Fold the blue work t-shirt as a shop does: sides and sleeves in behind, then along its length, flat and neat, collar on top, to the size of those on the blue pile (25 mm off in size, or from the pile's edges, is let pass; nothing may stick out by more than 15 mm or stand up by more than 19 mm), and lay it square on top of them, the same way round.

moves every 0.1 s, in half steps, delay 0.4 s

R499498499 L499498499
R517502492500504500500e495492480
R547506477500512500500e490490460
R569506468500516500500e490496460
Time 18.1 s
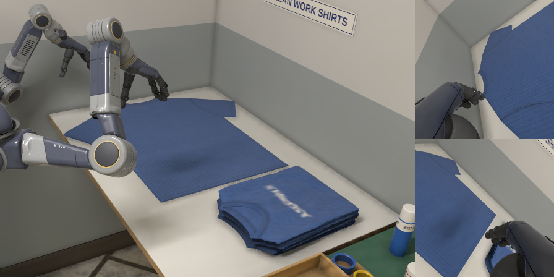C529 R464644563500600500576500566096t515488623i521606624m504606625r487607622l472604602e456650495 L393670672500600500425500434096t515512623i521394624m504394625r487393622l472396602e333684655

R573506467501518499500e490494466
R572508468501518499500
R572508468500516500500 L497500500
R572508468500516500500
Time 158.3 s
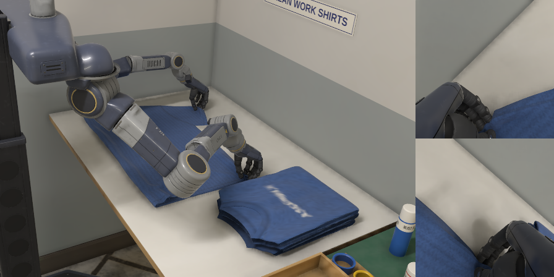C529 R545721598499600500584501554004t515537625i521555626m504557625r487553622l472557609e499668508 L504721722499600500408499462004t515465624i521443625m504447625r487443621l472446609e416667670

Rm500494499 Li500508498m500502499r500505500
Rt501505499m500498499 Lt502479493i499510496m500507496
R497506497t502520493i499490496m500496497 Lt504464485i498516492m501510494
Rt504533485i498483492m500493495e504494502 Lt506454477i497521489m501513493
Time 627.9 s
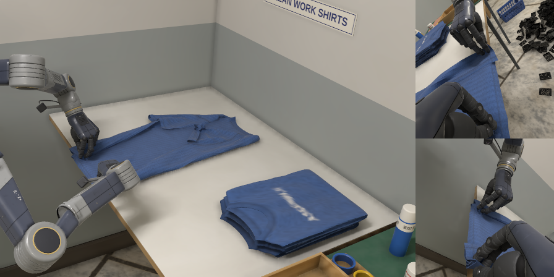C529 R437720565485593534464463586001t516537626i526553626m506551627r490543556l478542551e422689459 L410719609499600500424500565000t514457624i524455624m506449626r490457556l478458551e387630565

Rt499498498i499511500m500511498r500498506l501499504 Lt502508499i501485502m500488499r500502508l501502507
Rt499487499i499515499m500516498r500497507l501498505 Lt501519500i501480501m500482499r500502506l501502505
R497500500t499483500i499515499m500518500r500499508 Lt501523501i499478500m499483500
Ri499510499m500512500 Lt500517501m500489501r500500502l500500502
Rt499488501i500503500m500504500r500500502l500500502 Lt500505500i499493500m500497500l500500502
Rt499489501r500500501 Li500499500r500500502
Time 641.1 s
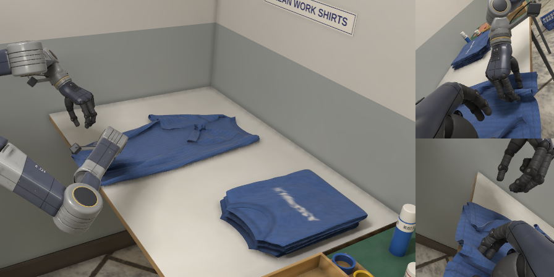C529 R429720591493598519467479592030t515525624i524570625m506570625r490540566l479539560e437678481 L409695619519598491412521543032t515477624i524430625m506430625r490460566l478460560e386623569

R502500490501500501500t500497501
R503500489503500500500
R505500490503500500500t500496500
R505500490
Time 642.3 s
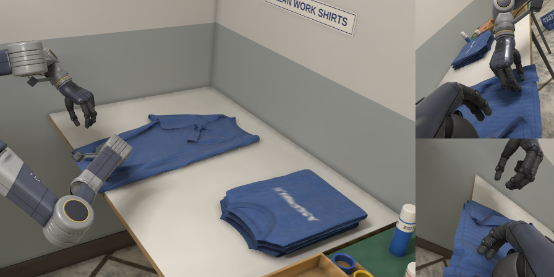C529 R432719584491597524468474591031t515524624i524570625m506570625r490540566l479539560e434682474 L409694619519598491412521543032t515477624i524430625m506430625r490460566l478460560e386623570

R500492494 L494496517500498500500e499496520
R499482499 L494496520
R499474499497500500500 L494496520500498500500
R499470501496500498500t500501499 L491498520501496501500
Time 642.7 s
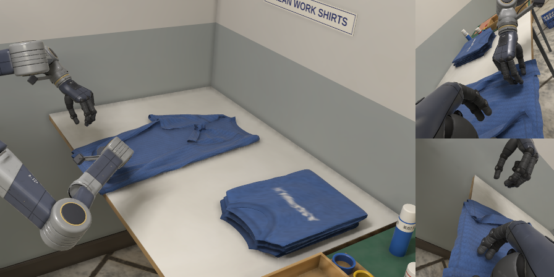C529 R433719582491596526468473591031t515524625i524570625m506570625r490540566l479539560e433682471 L408694623518598491412520542032t515477624i524430625m506430625r490460566l478460560e386623572

R499470501496502498500t500503499 L491498520
R499468499496506498500 L492496521500498500500
R502466496496510498500 L492496521500498500500
R504466493497512500500e510474490 L492498521
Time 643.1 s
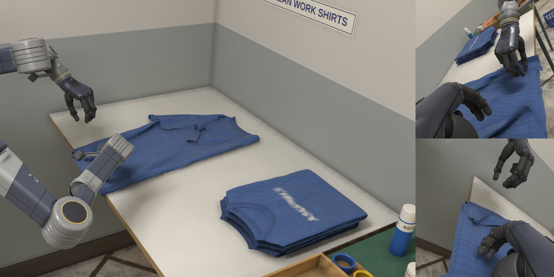C529 R434715581491597524468474591035t515521625i524570625m506570625r490540566l479539560e434681471 L407694627518598492411520541032t515477624i524430625m506430625r490460566l478460560e386623576

R507468487497512500500e507474487 L492498521501498501500
R510468485497512500500e506476486 L492496521501496501500
R513468482497514500500 L492496521
R515470481496514498500 L494496520500498500500
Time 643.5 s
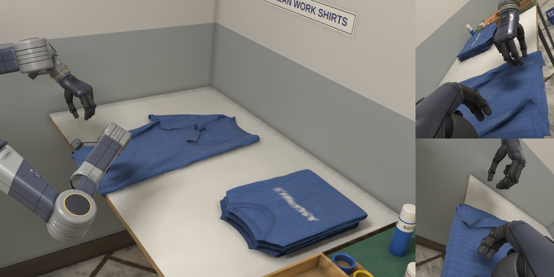C529 R434708581494597522472477593032t515523624i524570625m506570625r490540566l479539560e437676471 L405693631518598492410519539032t515477624i524430625m506430625r490460566l478460560e386624579

R516474479496512498500 L494496517
R518474478497510500500 L494498517500498500500
R518478478499510499500 L494498517
R516480479499510499500 L494498514500498500500e497494517
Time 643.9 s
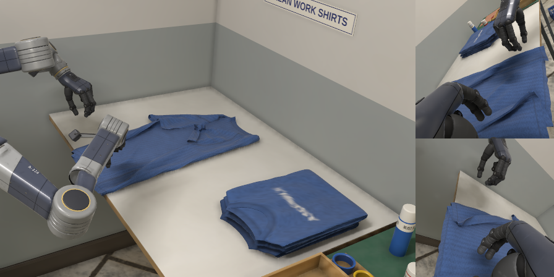C529 R437702577496598520482479596032t515523624i524570625m506570625r490540566l479539560e438671467 L404693636517598493409518538032t515477624i524430625m506430625r490460566l478460560e386624583

R515484481497508500500 L494498511e498496510
R512486483497506500500 L494498511501498501500e498500510
R507492490 L496498507e500502506
R500496497500502500500 L499498501500500500500
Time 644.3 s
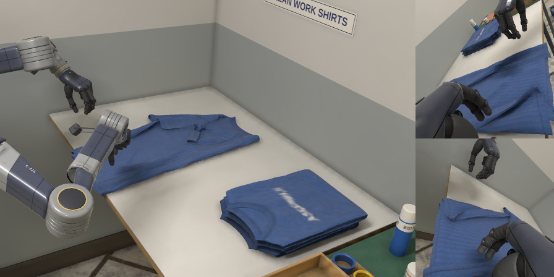C529 R442697573498598519490481598032t515523624i524570625m506570625r490540566l479539560e438667463 L403692640517598493409518537032t515477624i524430625m506430625r490460566l478460560e386625586

hold
R497500500
hold
B504500500
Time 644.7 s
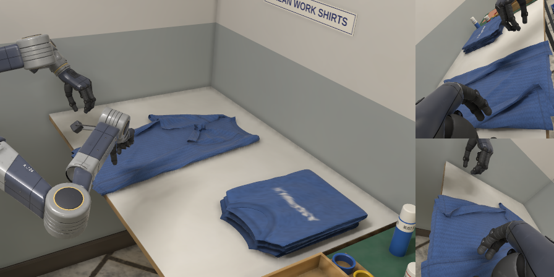C529 R444694570499598517494483598032t515523624i524570625m506570625r490540566l479539560e437665461 L403692642516599494408517536032t515477624i524430625m506430625r490460566l478460560e386624588

B511500500
B518500500
B525500500
B533499500
B539499500
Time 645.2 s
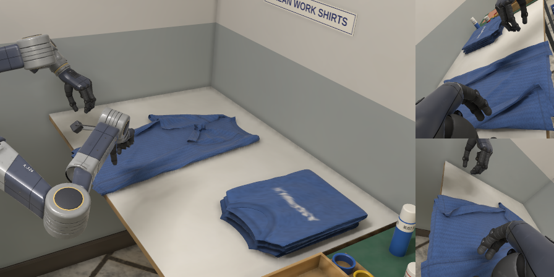C529 R444694570499598518494482598032t515523624i524570625m506570625r490540566l479539560e438665461 L403692642516598494408517536032t515477624i524430625m506430625r490460566l478460560e386624588

B544499499
B548499499
B552499500
B554500500
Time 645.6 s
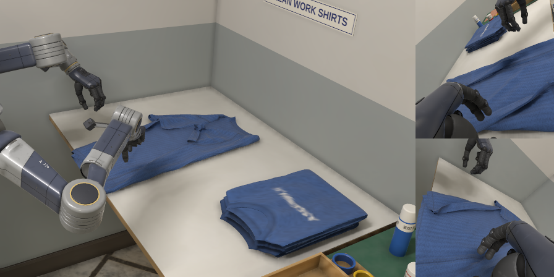C529 R453695576499598517494483598032t515523624i524570625m506570625r490540566l479539560e447665467 L412692648516598494408517536032t515477624i524430625m506430625r490460566l478460560e395624594

B556500499
B557499499
B557499500
B555499500
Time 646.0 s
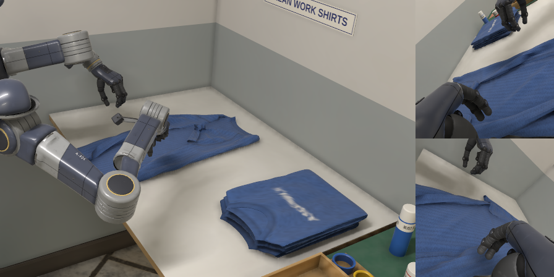C529 R471695587499598517494482598032t515523624i524570625m506570625r490540566l479539560e464665478 L430692659516599494408517536032t515477624i524430625m506430625r490460566l478460560e413624605

B552499500
B548499500
B544500499
B539500499
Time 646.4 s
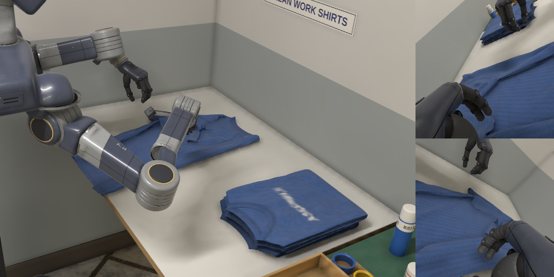C529 R492695600499598517494483598032t515523624i524570625m506570625r490540566l479539560e485665491 L451692672516599494408517536032t515477624i524430625m506430625r490460566l478460560e434624619

B533500500
B526499500
B519499500
B511500500
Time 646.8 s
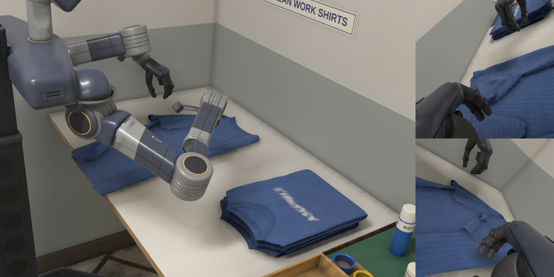C529 R510695612499598517494483598032t515523624i524570625m506570625r490540566l479539560e503665502 L469692684516599494408517536032t515477624i524430625m506430625r490460566l478460560e452624630

hold
L494498500
hold
hold
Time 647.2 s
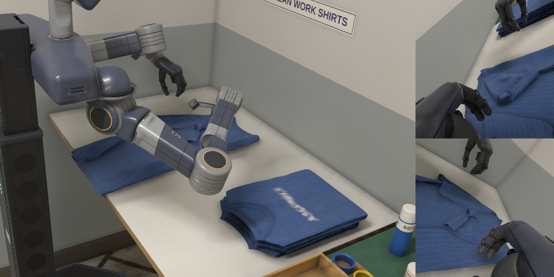C529 R521695618499598517494483598032t515523624i524570625m506570625r490540566l479539560e513665509 L479692690516599493408517536032t515477624i524430625m506430625r490460566l478460560e462624637

hold
R507500507500502500500 L506500503500498500500
R511498512497504500500 L508498506501494501500
R517498515496506498500 L514498509501492501500
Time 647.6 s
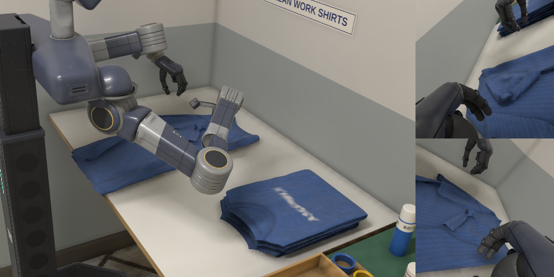C529 R521694618499598518494482598032t515523624i524570625m506570625r490540566l479539560e513665509 L479692690516598494408517536032t515477624i524430625m506430625r490460566l478460560e462624637

R519498518496508498500 L517500512500492503500
R522498520496508501500 L519500512500490503500
R525498523496508501500 L521500513501490501500
R525500523496510498500 L521500513501490501500
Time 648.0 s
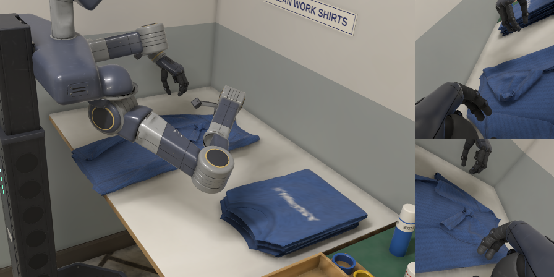C529 R522695620499599517496483599032t515523624i524570625m506570625r490540566l479539560e514664511 L481692691516599494408517534032t515477624i524430625m506430625r490460566l478460560e463624637

R526500522496510498500e513482529 L521500513500490503500
R526498522494510500500e513480529 L521498513500490503500
R523498522496510501500e512484530 L519498512503490503500
R522500520497508500500 L518500510503490503500
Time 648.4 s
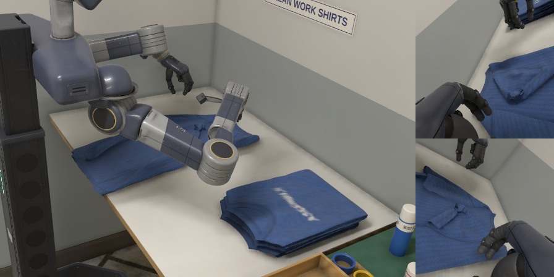C529 R528695624499599513502487599032t515523624i524570625m506570625r490540566l479539560e517662517 L485692694514599496405515528032t515477624i524430625m506430625r490460566l478460560e463625636

R521498519496506498500 L518500510501490501500
R518498516496506498500 L515498510501492501500
R515498513499506499500 L511498509501494501500e498496504
R507498507 L504498504500496500500e498496504
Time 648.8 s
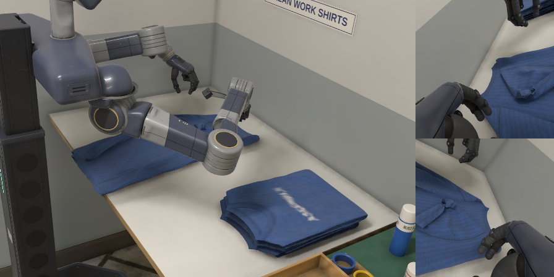C529 R534695629500600509509491599032t515523624i524570625m506570625r490540566l479539560e520658523 L490692697512599497403512521032t515477624i524430625m506430625r490460566l478460560e463625635

hold
R497498500500500500500
hold
hold
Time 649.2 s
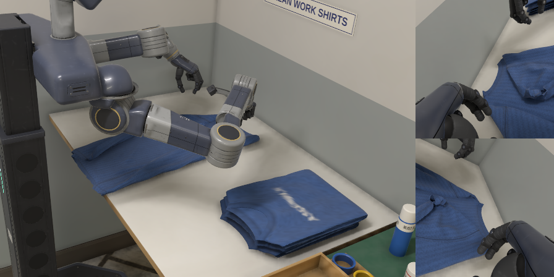C529 R538695633501600507514493599032t515523624i524570625m506570625r490540566l479539560e521656528 L494692700510599498402510515032t515477624i524430625m506430625r490460566l478460560e463626635

hold
R498500507497500500500 L509502495501500501500
R499502517494500500500 L520502489501500504500
R498506524494500500500 L526504487500500506500
R498506527493500501500 L527506485500500506500
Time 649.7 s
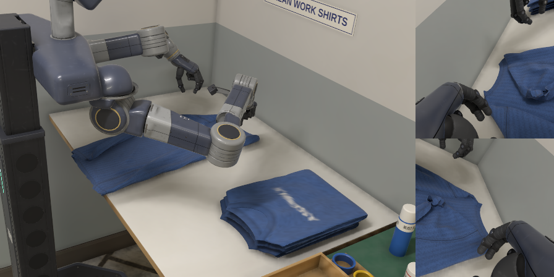C529 R539695633501600507514493599032t515523624i524570625m506570625r490540566l479539560e521656528 L494692700510599498402511514032t515477624i524430625m506430625r490460566l478460560e463625635

R499508528493500501500 L529508484503500506500
R499508528493500501500 L530508483503500506500
R499512528492500500500 L532512481501500507500e502508490
R499514528492500500500 L533514483501500507500
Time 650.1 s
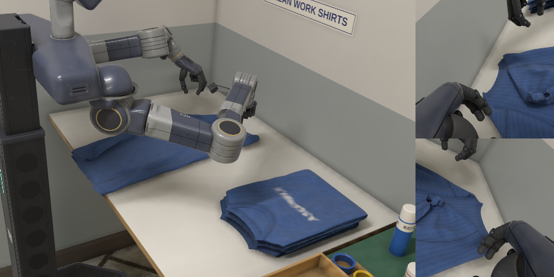C529 R539696636501600504514496599032t515523624i524570625m506570625r490540566l479539560e522655533 L498693698508600498401508514032t515477624i524430625m506430625r490460566l478460560e464627633

R498516530490500501500 L534516484501500507500
R499516528490500501500e497490549 L534520484501500507500
R498518527490500501500e496490551 L532522484501500507500
R498520524490500501500 L530522485501500507500
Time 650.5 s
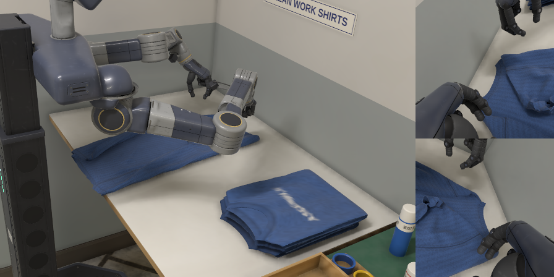C529 R539698642499600498514502599032t515523624i524570625m506570625r490540566l479539560e523654542 L505696694502600499401502514032t515477624i524430625m506430625r490460566l478460560e464629629

R497520520490500501500 L527524488503500509500
R498522518490500501500 L526524489503500509500
R497522517490500501500 L524526491501500507500
R495524515490500501500 L524526494501500507500
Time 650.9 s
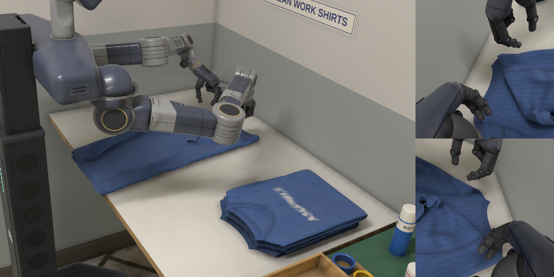C529 R539702648498599490514510599032t515523624i524570625m506570625r490540566l479539560e522652552 L512700691496600500401496514032t515477624i524430625m506430625r490460566l478460560e465632628

R495526513492500500500 L521530494503500506500
R495528513492500500500 L520532492501500504500
R497528508492500500500 L517534495501500504500
R497526506492500500500 L511532498501500504500
